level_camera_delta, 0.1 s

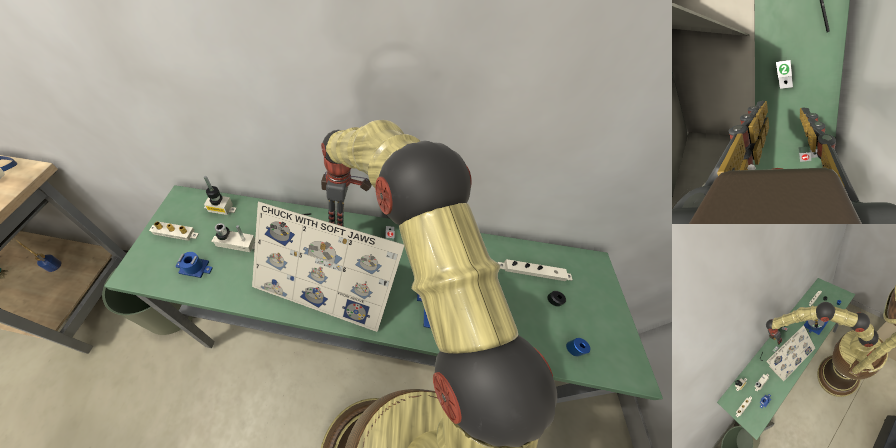R 10 772 592, 1 100 -1, 22 1 98, 48. Base. Camera 921, 0 81 59, 100 0 0

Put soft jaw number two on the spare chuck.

R459543515501494501500 B500500500
